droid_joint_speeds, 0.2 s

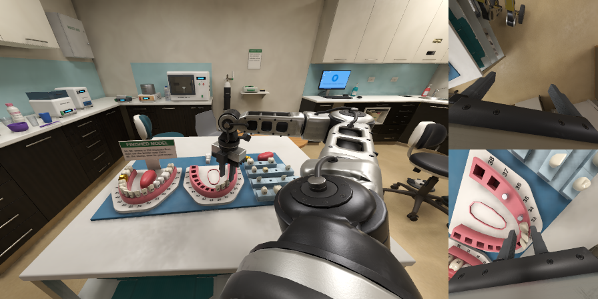R joints 67 100 -67 116 -88 86 112, 313 -456 946, 5 -1 -100, -99 9 -5, 30. L joints -14 139 39 86 138 -104 26, 377 298 1240, 0 0 -100, 0 100 0, 110. Torso joints 386. Base. Head -58 28. Camera 88 -78 1288, 47 -75 -47, -85 -53 0

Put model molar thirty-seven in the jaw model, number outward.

[0.08, 0.31, 0.12, 0.07, 0.24, 0.10, 0.11, 0.64, 0.00, 0.00, 0.00, 0.00, 0.00, 0.00, 0.00, 0.00, 0.000, 0.000, 0.000, 0.00, 0.00, 0.00]
